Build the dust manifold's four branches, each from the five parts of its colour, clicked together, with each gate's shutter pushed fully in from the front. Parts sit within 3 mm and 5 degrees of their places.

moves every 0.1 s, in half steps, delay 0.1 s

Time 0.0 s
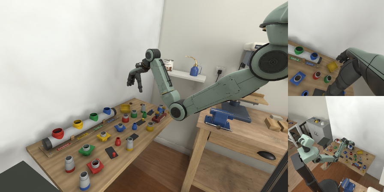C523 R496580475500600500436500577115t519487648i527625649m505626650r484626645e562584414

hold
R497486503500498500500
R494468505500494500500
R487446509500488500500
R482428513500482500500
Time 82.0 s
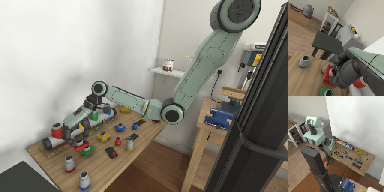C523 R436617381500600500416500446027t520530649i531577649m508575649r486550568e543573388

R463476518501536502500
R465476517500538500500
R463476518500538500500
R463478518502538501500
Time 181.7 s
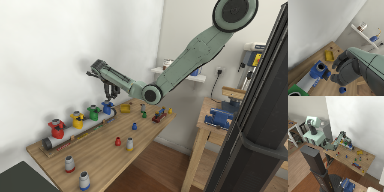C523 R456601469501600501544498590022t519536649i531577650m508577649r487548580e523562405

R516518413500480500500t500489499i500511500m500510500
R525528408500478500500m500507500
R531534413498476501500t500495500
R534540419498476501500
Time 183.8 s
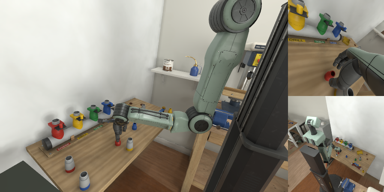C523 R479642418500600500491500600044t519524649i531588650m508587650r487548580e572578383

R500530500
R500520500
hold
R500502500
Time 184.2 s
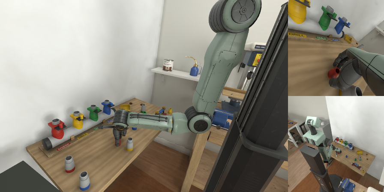C523 R479647418500600500491500600044t519524649i531588650m508587650r487548580e571578383

hold
hold
R500502500t501503500i500499500m500499500
R500506500t501507500i500496500m500495500
hold
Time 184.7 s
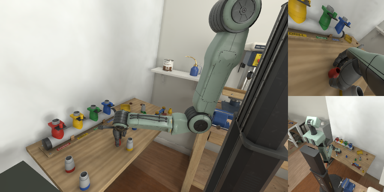C523 R479648418500600500491500600042t519526649i531587650m508587650r487548580e571578383

Rt500505500i500496500m500495500
Rt500504500i500496500m500495500
Rt499504500i500496500m500495500
Rt500499500i500496500m500501500
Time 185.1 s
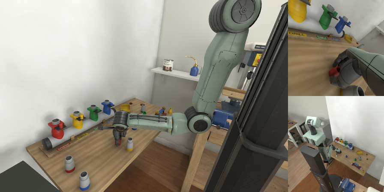C523 R479648418500600500491500600030t520532649i531582650m508581650r487548580e571578383

Ri500495500
Rt500506499i499499500m500497499
Rt501517496i499496499m499491498r500500497
Rt501518495i499495498r500500496
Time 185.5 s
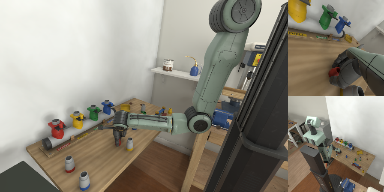C523 R479648418500600500491500600029t520532649i531580650m508580650r487548580e571578383

R500496500t501514496
R500476500499498498500t501515496i499493498m500492497r500500497
R495454495500494500500t501517495i499491497m500490496r500500497
R478440479500486500500i499492498r500500497
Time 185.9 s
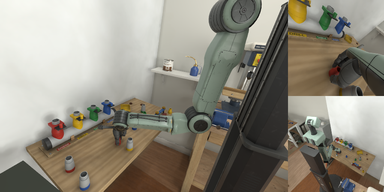C523 R479644418500600500490500599026t520534648i531580650m508580650r487548575e572578383

R463434460500476500500t501520494i499491498m500489496r500501497
R447436448500472500500t501523493i498490497m500488495r500501497
R439448442499470498500t501525492i498488497m500487495r500501497
R436456438498468499500r500501497
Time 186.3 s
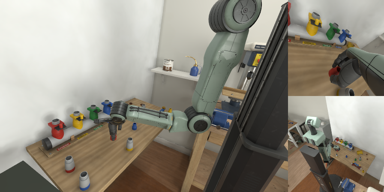C523 R470631409500600501472499596025t520534648i531579649m508579649r487549571e567578383

R436462436498466501500
R436466436500466500500t501522493i499490497m499488496r500501498
R435470434498466501500t501525492i498489496m499487495r500502499
R433476433498466501500
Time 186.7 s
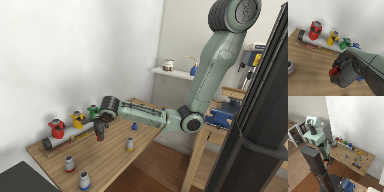C523 R455623394501600501449500586025t520535648i531579650m508579650r486551568e558577381

R431482434499466502500i498488497m500486495
R431490434499468502500
R433498433498470501500
R441510441498474501500
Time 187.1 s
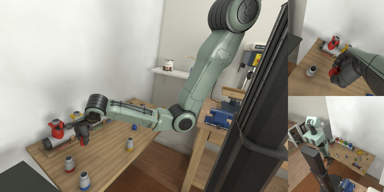C523 R440619379501600500429500570025t520534648i531578650m508579650r486552568e546574377

R452524453499478502500
R470530471499484502500
R487530489498490501500
R498520499
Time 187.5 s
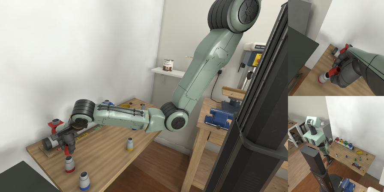C523 R431624370501600500419501558025t520534648i531578650m508579650r486552568e541573375

hold
R502500499501500502500
R500500500
hold
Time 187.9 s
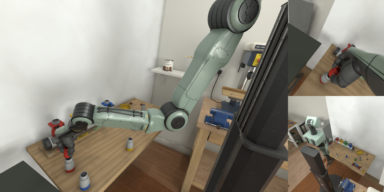C523 R431626370500600500418500557025t520534648i531578650m508579650r486552568e542573375

R500502500
R501510498503500503500
R503518495505500505500
R503520495
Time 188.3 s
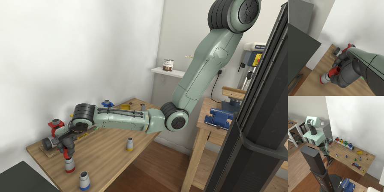C523 R431628370499600502418498558025t520534648i531578650m508579650r486552568e543573375

R501520498501500502500
R500522500
R501522502
R502524501
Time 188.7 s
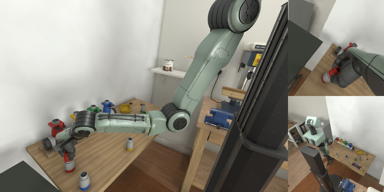C523 R431633370498600503418497557025t520534648i531578650m508579650r486552568e543573375

R504526499
R506530498499500498500
R506540500501500496500
R506540500t503527491m499487495
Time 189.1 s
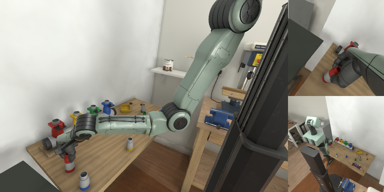C523 R431634370497600502418496557026t519534648i531578650m508579650r486552568e543573375

R506534500
R504522501499500496500
R502508501
R502500501499500498500
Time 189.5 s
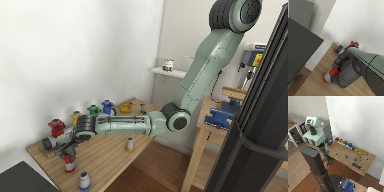C523 R431635370497600502418496557026t519534648i531578650m507579649r486552568e543573375

R500494500
R500490500
R500488500t502524493i498489497m501488496
R500492500t501518495i499492497m501490497r500500499
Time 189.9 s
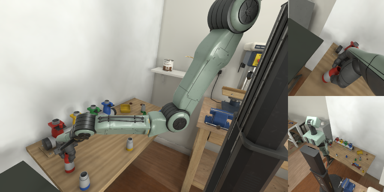C523 R431633369498600502418497557025t519534648i531579650m507579649r486552568e543573375

R500496500
hold
hold
R500508500t501514496i499494498m500492497
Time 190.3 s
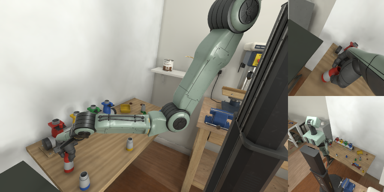C523 R431633369498600502418497557026t519534648i531579649m508579650r486552567e543573375

R500514500t500505499i500498500m500497499
R500510500t500499500i500501500m500501500
hold
Rm500501500
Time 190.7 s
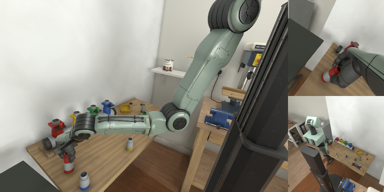C523 R431634369498600502418497557029t520532649i532580650m508581650r487552567e543573375

Rt500499500i500501500m500501500
R501508502t500497500i500503500m500503500
R501514502t500496500i500505500m500505500
R498520501498500499500m500503500
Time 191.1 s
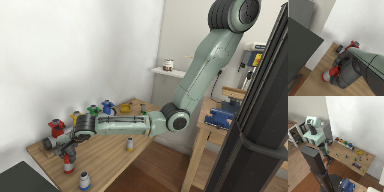C523 R431636370498600502418497557035t520529649i532584650m508584650r487552567e543573375

R496524501497500497500t500498500i500501500r500499502
R496522501497500497500i499499500r500498506
R498518501498500499500r500499507
R500510500r500499506
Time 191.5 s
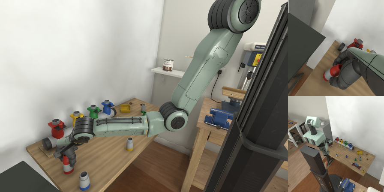C523 R430641370500600500418500557038t519527649i531585650m508585650r487550572e541572375

Rr500498505
Rr500498504
Rr500499503
Rt500501500m500498500r500500503
